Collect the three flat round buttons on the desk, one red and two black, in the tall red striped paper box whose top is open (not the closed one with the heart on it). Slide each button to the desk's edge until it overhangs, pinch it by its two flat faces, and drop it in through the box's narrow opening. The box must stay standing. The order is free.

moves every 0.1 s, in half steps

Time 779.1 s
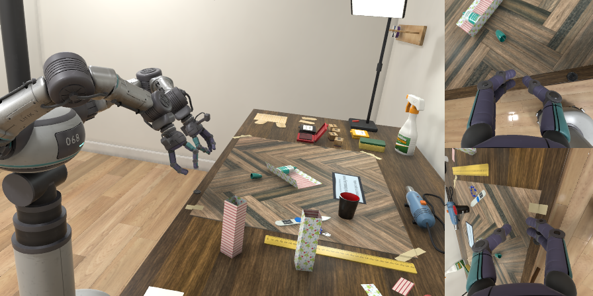C520 R487595465555580476418557500018t500485596i508514597m492514596e427541438 L498596508564576490457524413008t500510596i508491597m492491597e444561561

R503564582526512495500e527554547 L514466574
R504568568524512495500e527562527 L510472560
R502568550520510495500e528566515 L509480544
R501560528512506496500e522558505 L505488524
R502548508e516544499
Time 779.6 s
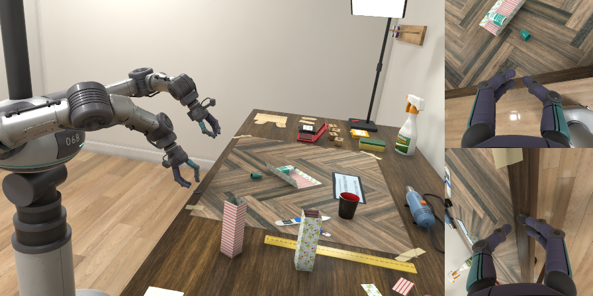C520 R487613481557581486421559519018t500485596i508514597m492514596e433556445 L501589522564576490457524413008t500510596i508491597m492491597e437563568

R502528500
hold
hold
hold
hold
R504504500502500504500
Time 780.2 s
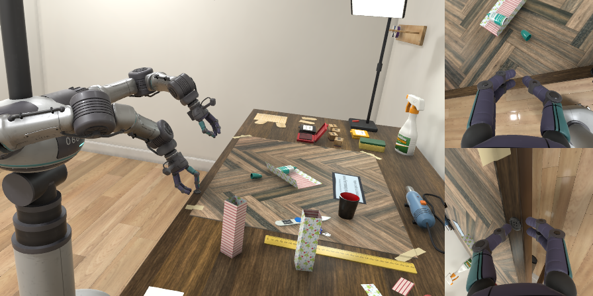C520 R488616481557581486421559519018t500485596i508514597m492514596e434559445 L501589522564576490457524413008t500510596i508491597m492491597e437562568

R508510498502500508500e506522494
R506512498e506524494
R502510498e504516496
R498506500498500492500e502508494
R494504502497500482500e502506492
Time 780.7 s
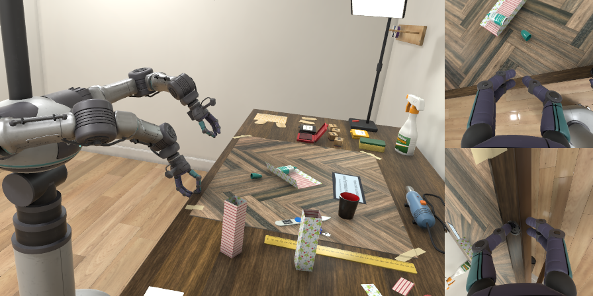C520 R489619481556582486421558519018t500484596i508514597m492514596e436563444 L501589522564576490457524413008t500510596i508491597m492491597e437563568

R492504502495500476500e502508494
R490504502493500472500e502510498
R490504504493500474500e502514500
R492504504495500478500t500501500e502516498
R496502502496500486500
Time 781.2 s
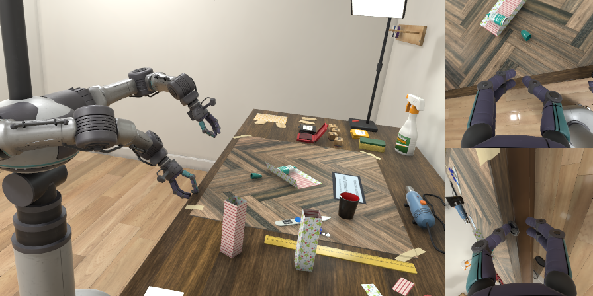C520 R487620482573566482436575516019t500484596i508514597m492514596e436567443 L501589522564576490457524413008t500510596i508491597m492491597e437563568

Rt500502499
hold
Ri500498500m500499501
Rt500501500i500495500m500496500
Rt500499500i500495500m500495500
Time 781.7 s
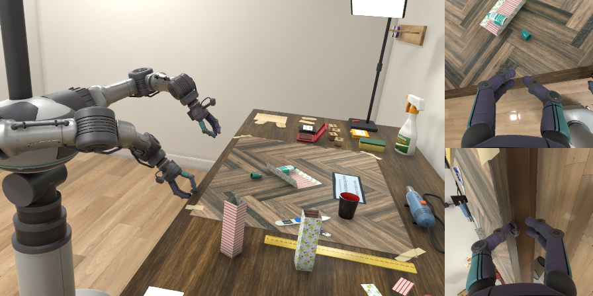C520 R487620482574564482438577515017t500485596i508512597m492514597e436567444 L501589522564576490457524413008t500510596i508491597m492491597e437563568

Ri500494500m500494500
Ri500494500m500495500
Ri500494500m500495500
Ri500494500m500494500
Rm500495500
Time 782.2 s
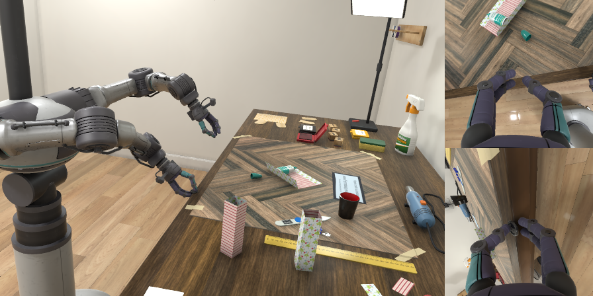C520 R487620482574564482437577515010t500484596i508504597m492506597e436567444 L501589522564576490457524413008t500510596i508491597m492491597e437563568

Rt500502500i500498499m500498499
Rt500507498i500496497m500496497
Rt500507498i500496497
Rt500507498i500495498m500497499
Rt500507498m500497499
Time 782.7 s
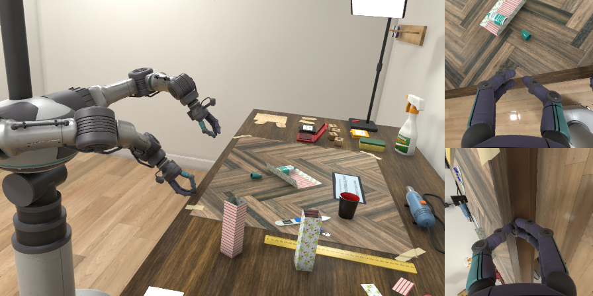C520 R487620482574564482437577515004t500486595i508501596m492502595e436567444 L501589522564576490457524413008t500510596i508491597m492491597e437563568

Rt500508498i500495498m500496499
Rt500509497i500493497m500495498
R500498500t500510496i500492496m500494497
R498494500t500511496i500491496m500493497
R498492498t500512495i500491495m500492496
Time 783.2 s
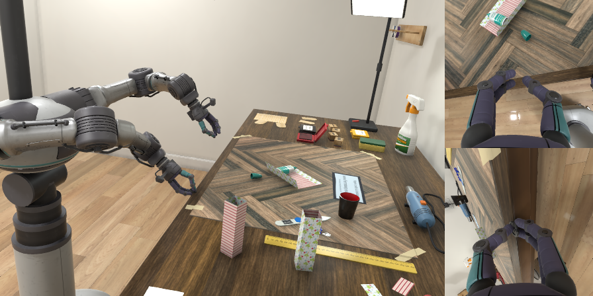C520 R486619482574564482437577515001t500488595i508500596m492500595e436566443 L501589522564576490457524413008t500510596i508491597m492491597e437563568

R498492498i500491495
R500494500t500512495i500492496
hold
Ri500493497
hold
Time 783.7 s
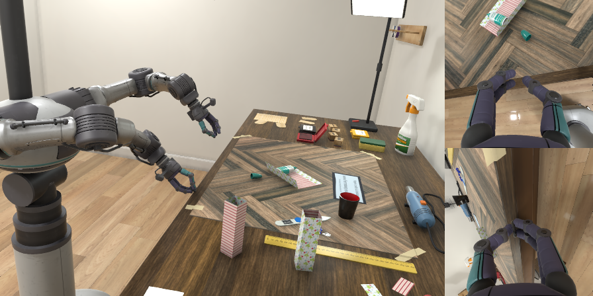C520 R486618482574564482437577515000t500488595i508499595m492499595e436566443 L501589522564576490457524413008t500510596i508491597m492491597e437563568

R500496500t500510495i500494497m500495497
R502478496494498502500t500508497i500496498m500497499
R506458490488494506500t500506498i500497499m500498499
R511450476478492509500t500505498i500498499
R513450462470490511500t500504498m500499499
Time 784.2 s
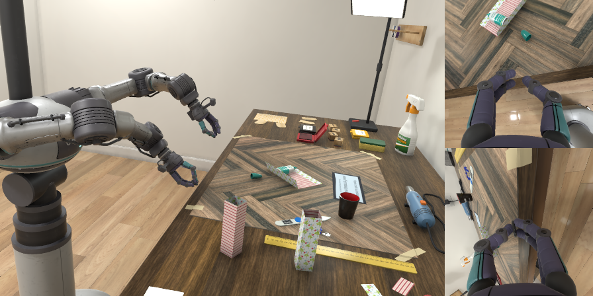C520 R488611479573565478434575506000t500488596i508499596m492500595e436561442 L501589522564576490457524413008t500510596i508491597m492491597e437563568

R516454452468488513500t500504499m500499500
R518460445468486513500t500503499i500499500
R520464441466486513500m500499500
R518464443466488513500
R518464443466488513500i500498499
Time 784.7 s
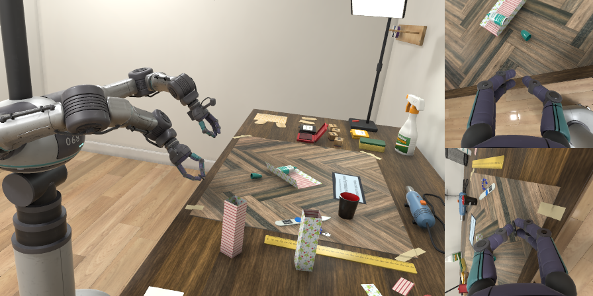C520 R492600465568565466427564476001t500488596i508500596m492501596e434554436 L501589522564576490457524413008t500510596i508491597m492491597e437563568

R518464441468488513500
R520464443468488513500
R518464443466488513500
R518464443466488513500
R518464443468488513500
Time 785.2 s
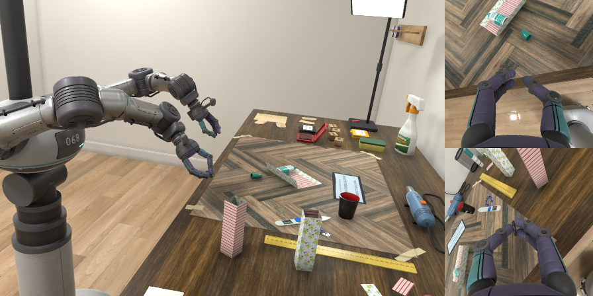C520 R497591449565561454424543451001t500488596i508500596m492501596e432549431 L501589522564576490457524413008t500510596i508491597m492491597e437563568

R518466441468488513500
R518468441466486513500
R520472439466486513500
R520476439466488513500
R520480437466488513500
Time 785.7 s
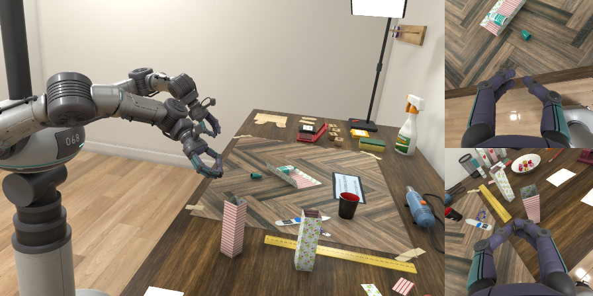C520 R502583433564553444428516433001t500488596i508500596m492501596e431547426 L501589522564576490457524413008t500510596i508491597m492491597e437563568

R520484437468488513500
R518490445472488511500
R513496454478492509500
R509498474488496506500
R502498492496498502500
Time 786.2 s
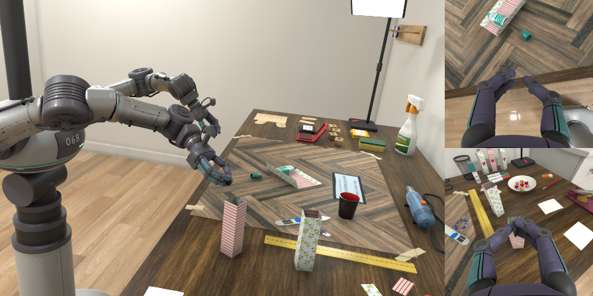C520 R507581420564546438433494426001t500488596i508500596m492501596e430548423 L501589522564576490457524413008t500510596i508491597m492491597e437563568

R500500500
hold
R502500498
R510504490
R519510481
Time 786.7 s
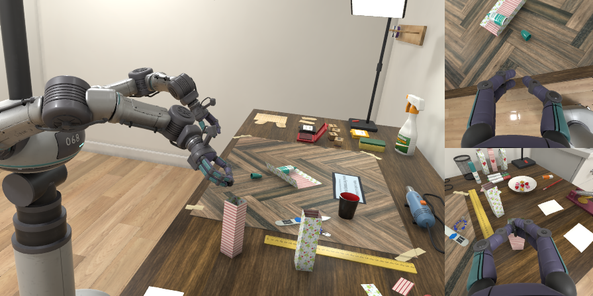C520 R508581419564546438433494426001t500488596i508500596m492501596e431549423 L501589522564576490457524413008t500510596i508491597m492491597e437563568

R523514479500500498500
R519518483
R510514490
R504508498t500502499i500499500
R500504500t500501500m500499500
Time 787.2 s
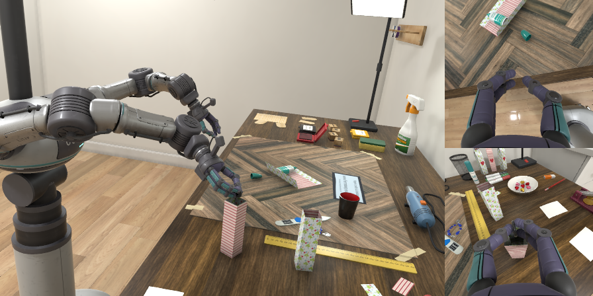C520 R512584416564545438433494426001t500488596i508500596m492501596e433554423 L501589522564576490457524413008t500510596i508491597m492491597e437563568

Rt500499500i500501500m500501500
hold
Rt500499500i500501500m500502500
Rt500499500i500502500
Rt500497500i500505500m500505500
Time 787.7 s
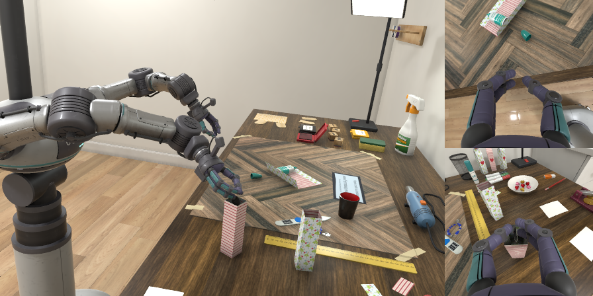C520 R511585416564545438433494426004t500486596i508501596m492502596e433554423 L501589522564576490457524413008t500510596i508491597m492491597e437563568

Ri500508500m500508501
Rt500499500i500509500m500508501
Rt500501500
Rt500502500
Rt500502500
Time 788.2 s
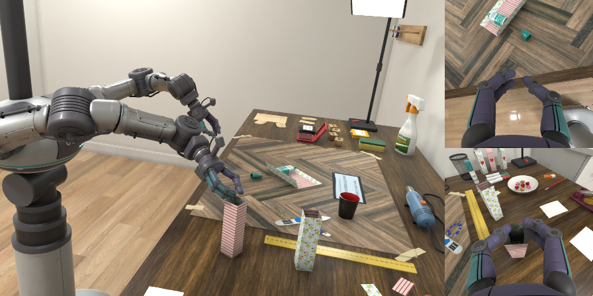C520 R511585416564545438433494426014t500486596i508511596m492511597e433554423 L501589522564576490457524413008t500510596i508491597m492491597e437563568

Rt500503500m500501500
Rt500502500
hold
R498496502t500498500i500503500m500503500
R496476502t500494500i500506500m500506500
R492456506t500491500i500509500m500509500
R475444523t500490500i500511500m500511500
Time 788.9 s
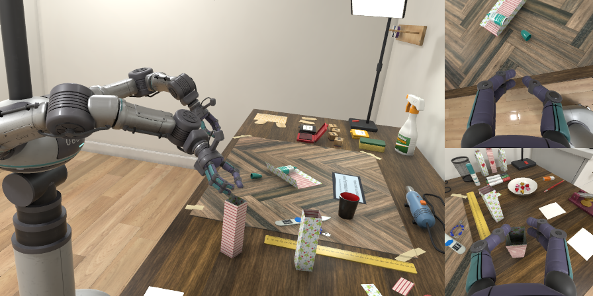C520 R511580416564545438433494426023t500482596i508516596m492517597e432551423 L501589522564576490457524413008t500510596i508491597m492491597e437563568

R459442541t500492500i500509500
R446450550
R444462550
R453472543
R465480533m500501500
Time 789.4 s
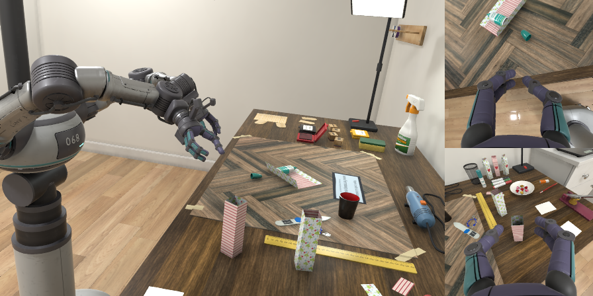C520 R498569428565545438433494426039t500475596i508525596m492525597e425539424 L501589522564576490457524413008t500510596i508491597m492491597e437563568

R481488517
R494496506
hold
hold
hold
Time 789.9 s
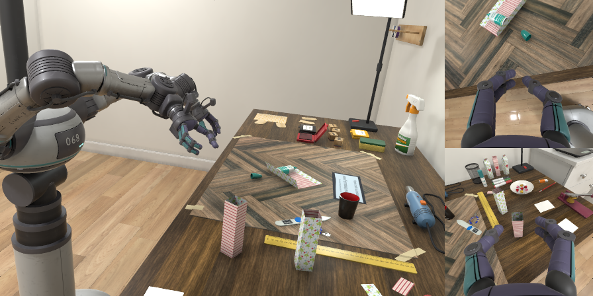C520 R496567430564545438433494426039t500474596i508525596m492525597e424538425 L501589522564576490457524413008t500510596i508491597m492491597e437563568

hold
hold
hold
hold
hold
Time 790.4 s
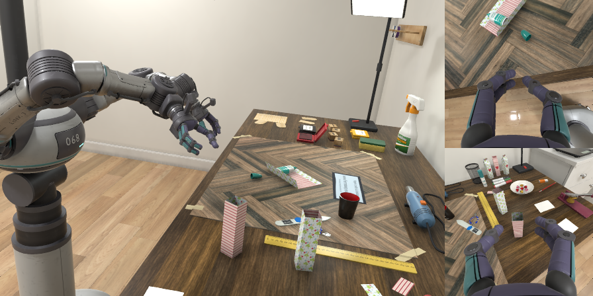C520 R496567430564545438433494426039t500474596i508525596m492525597e424538425 L501589522564576490457524413008t500510596i508491597m492491597e437563568

done
